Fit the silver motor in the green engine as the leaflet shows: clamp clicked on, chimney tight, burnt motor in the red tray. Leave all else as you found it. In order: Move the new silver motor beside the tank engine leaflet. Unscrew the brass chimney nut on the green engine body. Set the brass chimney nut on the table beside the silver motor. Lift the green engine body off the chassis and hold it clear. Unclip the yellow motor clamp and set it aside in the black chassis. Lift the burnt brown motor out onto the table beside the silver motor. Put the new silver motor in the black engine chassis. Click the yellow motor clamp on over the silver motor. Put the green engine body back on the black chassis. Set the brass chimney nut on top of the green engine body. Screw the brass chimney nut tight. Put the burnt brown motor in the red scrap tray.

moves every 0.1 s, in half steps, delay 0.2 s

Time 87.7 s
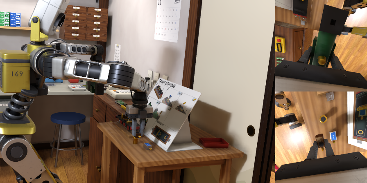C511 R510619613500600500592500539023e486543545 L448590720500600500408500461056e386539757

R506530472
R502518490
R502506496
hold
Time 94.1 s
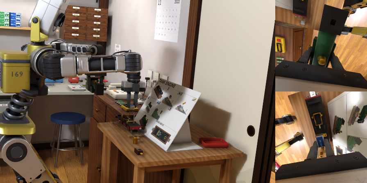C511 R498601681500600499592501539023e494538612 L448590720500600500408500461056e386539757

R492546523
R498526505
R500510500
hold
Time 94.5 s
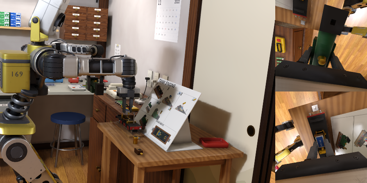C511 R494612690500600500592500539023e490544620 L448590720500600500408500461056e386539757

hold
hold
R503508499
R503516497
R501518498
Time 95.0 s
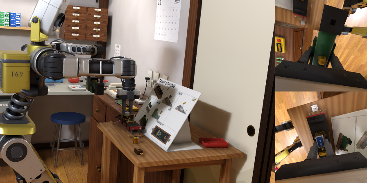C511 R494612690500600500592500539023e491544620 L448590720500600500408500461056e386539757

R500514500
R500512500
R500512500
hold
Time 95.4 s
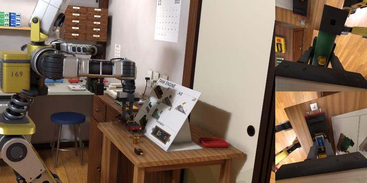C511 R495616690500600500592500539023e490546620 L448590720500600500408500461056e386539757

hold
R500502500500502500515
hold
R500500500500500500500
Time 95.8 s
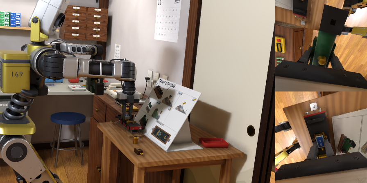C511 R495617690500600500592500539026e490547620 L448590720500600500408500461056e386539757

hold
R500496500
R501482498
R502468495500500500525
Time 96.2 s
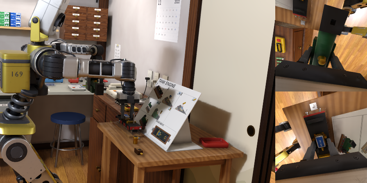C511 R495617690500600500592500539038e490546620 L448590720500600500408500461056e386539757

R509464480
R515470461
R523486442e522478446
R526502435e521490442
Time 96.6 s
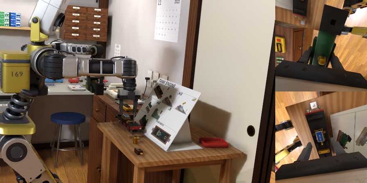C511 R497610686500600500592500539063e493542614 L448590720500600500408500461056e386539757

R519516452e514502458
R509524474
R505516489
hold
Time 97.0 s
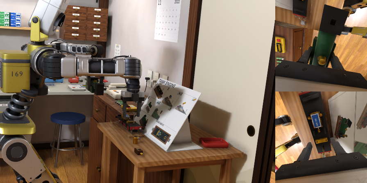C511 R501613675500600500592500539063e496542605 L448590720500600500408500461056e386539757

hold
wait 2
R500512500
R500522500
R500526500
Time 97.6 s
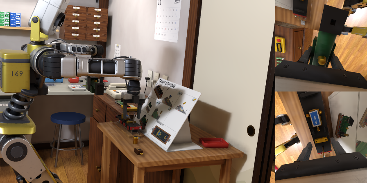C511 R501614675500600500592500539063e496543605 L448590720500600500408500461056e386539757

R500522500
R500512500
R500504500
hold
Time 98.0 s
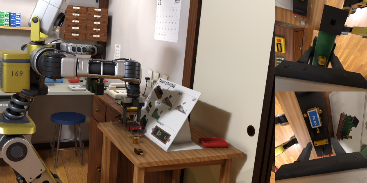C511 R501619675500600500592500539063e496545605 L448590720500600500408500461056e386539757

R500500500500500500460
R500500500500500500460
R500500500500500500460
R500500500500500500490
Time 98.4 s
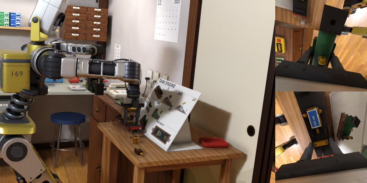C511 R501619675500600500592500539045e496545605 L448590720500600500408500461056e386539757

R500500500500500500490
R500500500500500500490
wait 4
R500486500
R499472502
R494464515
R486464531
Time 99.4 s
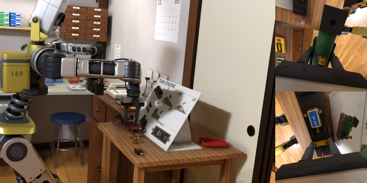C511 R501616675500600500592500539045e496543605 L448590720500600500408500461056e386539757

R477472553
R469480570
R472486568
R477492558
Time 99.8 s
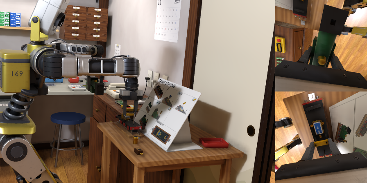C511 R496610686500600500592500539045e493541615 L448590720500600500408500461056e386539757

R483504538
R491514520
R497514507
hold
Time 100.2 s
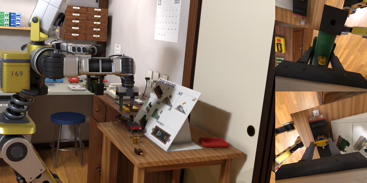C511 R493610695500600500592500539045e488543624 L448590720500600500408500461056e386539757

hold
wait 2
R501506498
R501510498
R501512498
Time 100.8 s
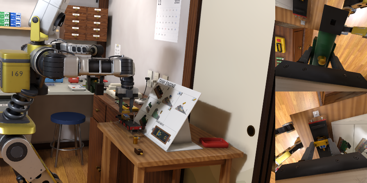C511 R493611695500600500592500539045e488543624 L448590720500600500408500461056e386539757

R500512500
R500508500
hold
hold
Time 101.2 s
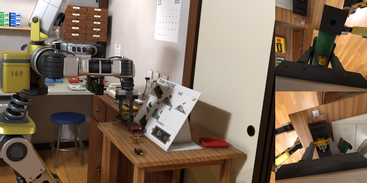C511 R493614695500600500592500539045e488545624 L448590720500600500408500461056e386539757

R500506500
R500512500
R500518500
R500522500
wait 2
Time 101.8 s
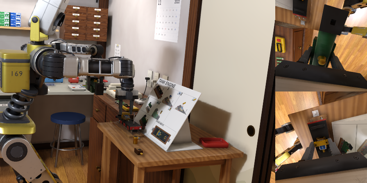C511 R493614695500600500592500539045e488545624 L448590720500600500408500461056e386539757

R500514500
R500508500
R500502500
R500496500
hold
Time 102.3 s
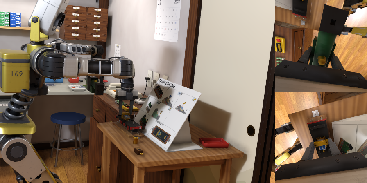C511 R493614695500600500592500539045e488545624 L448590720500600500408500461056e386539757

hold
R500496500500500500515
hold
hold
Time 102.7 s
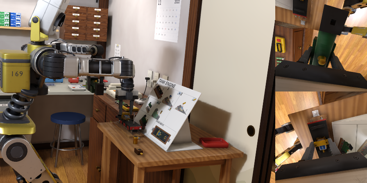C511 R493614695500600500592500539051e488545624 L448590720500600500408500461056e386539757

hold
R500498500
R499484497
R502468490500498500484
R509464469500494500500
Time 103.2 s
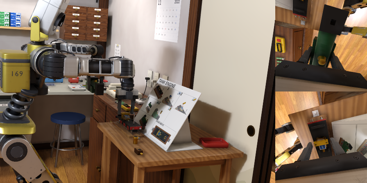C511 R493613695500600500592500539060e488544624 L448590720500600500408500461056e386539757

R513468445500488500500
R520468421500480500500
R523468408500472500500 L503498499
R526472402500468500500 L513500490
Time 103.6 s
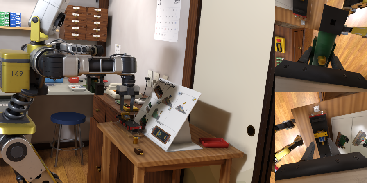C511 R495605686500600500589500545044e494539612 L448590720500600500408500461056e386539757

R525482399499466502500 L529504480
R527500400499464502500 L549508467
R527520400497466501500 L565510457e578494473
R523544408497470501500e500514417 L575512448
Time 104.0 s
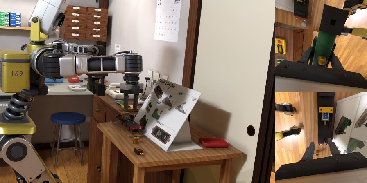C511 R500600664500600501576499565044e498536590 L452590717500600500408500461056e393539755

R520558415500474500500e496518426 L582512444
R520562421500478500500e491520431 L582514442
R518562429499482502500 L582516444
R514550454500488500500 L582514444
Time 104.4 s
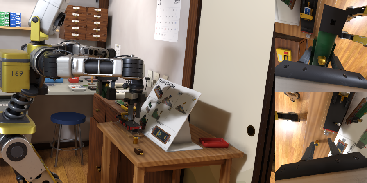C511 R505610645500600501559499580044e497540573 L469593706499600500408499461056e413539745

R507538475 L582510444
R500522489 L575512448
R501508498 L566512455
L547514468
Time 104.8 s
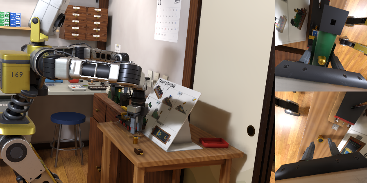C511 R507620635500600501553500585044e496544567 L487597693499600500408499461056e428541731

L528514482
L511508494
L503502499
L500500500
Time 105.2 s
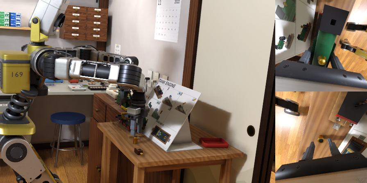C511 R508621636500600501553500585044e496544567 L496600687500600500408500461056e434543724

hold
hold
R500512500 L500512500
R500524500 L499524502
R500534500 L502530501
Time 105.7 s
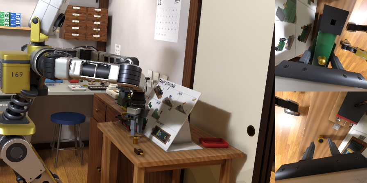C511 R508621636500600501553499585044e496544568 L496600687500600500408500461056e434543723

R500536500 L502528501
R498532499 L500530500
R501522498 L500528500
R500512500 L500524500
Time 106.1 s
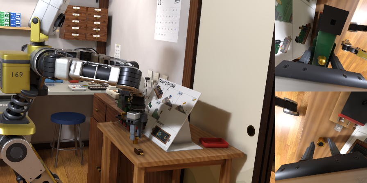C511 R507628636500600500553500585044e496548569 L496607687500600500408500461056e434547723

R500504500 L498518499
L498508499
R500500500 L500500500
hold
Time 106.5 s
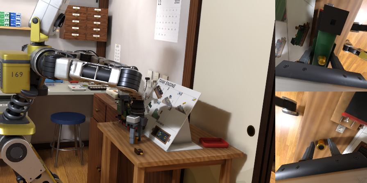C511 R507631636500600500553500585044e496549569 L496612687500600500408500461056e434549723

R500500500500500500460
R500500500500500500460
R500500500500500500474
hold
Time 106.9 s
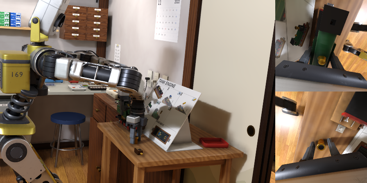C511 R508631636500600500553500585024e496549569 L496612687500600500408500461056e434549723

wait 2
L501510498
L501520498
L500522500
L500518500
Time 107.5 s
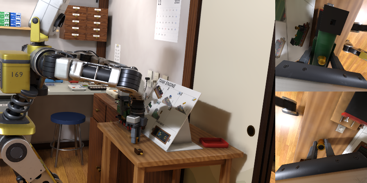C511 R507631636500600500553500584023e496549569 L496614687500600500408500461056e434550722

L500514500
L500512500
hold
hold
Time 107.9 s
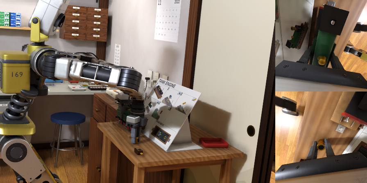C511 R508631636500600500553500584023e496549569 L496618687500600500408500461056e434552722

L500502500500500500519
hold
hold
hold
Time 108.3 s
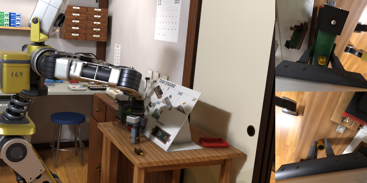C511 R507631636500600501553499584023e496549569 L496618687500600500408500461075e434552722

L498498499
L498484499
L500466500
L502450501
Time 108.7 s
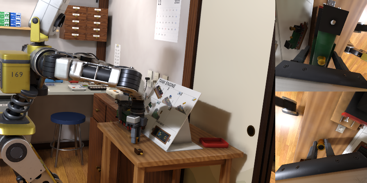C511 R507631636500600500553500584023e496549569 L496617687500600500408500461075e434551722

R500496500 L499442502500500500507
R499482502 L490434507
R499462508500496500500 L478430514
R498442523500490500500 L457444529
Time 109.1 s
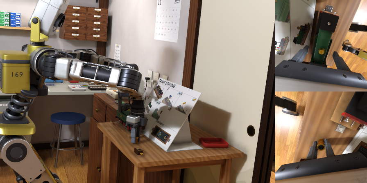C511 R507629636500600500553500585023e496548569 L495604687500600500408500461082e433545724

R496426540498482499500 L438462542
R494416554498476499500 L424472554
R493414556499472502500e507458544 L418476556
R494418554501470503500 L418478556
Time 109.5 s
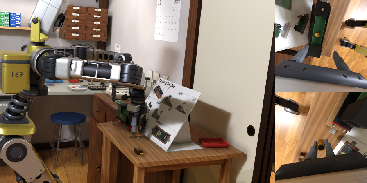C511 R507614644501600500542500591023e497542574 L483594696501600500408501461082e423540737

R495428550502470501500 L418478556
R495450546500472500500 L416478557
R495470546500474500500 L418478556
R494486554501470498500 L424480554
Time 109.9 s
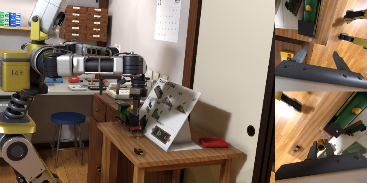C511 R505598655499600500521500598023e498535583 L465589709501600500408501461082e405537750

R494496563501468498500 L431480548
R495508550500478500500 L447486536
R496518529500488500500 L465492524
R500514511 L484494511
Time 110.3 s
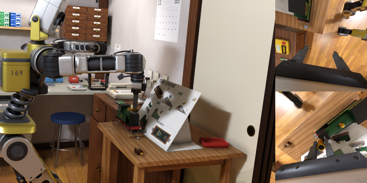C511 R504597667500600500500500600023e498535595 L450585719501600500408501461082e388537756

R501506503
L500500500
hold
hold
R498506499
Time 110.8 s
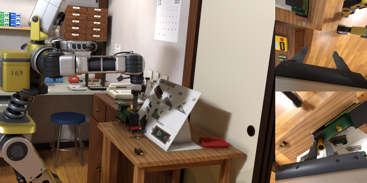C511 R504599668500600500498500600023e497536597 L448585720500600500408500461082e386536757

R498512499
R501516498
R501514498
R500508500
hold
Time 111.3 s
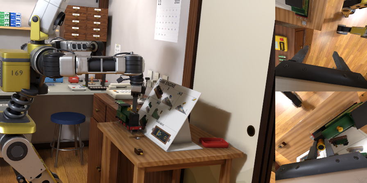C511 R504602668500600500498500600023e498538596 L448585720500600500408500461082e386536757

hold
R498502499500546500500
R498502499500592500500
R500502500500608500500e499494502
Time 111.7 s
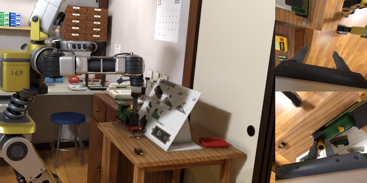C511 R504602668500600500512500599023e498538596 L448585720500600500408500461082e386536757

R500502500500608500500
R500502500500608500500
R500502500500608500500
R498502499500608500500e498488504
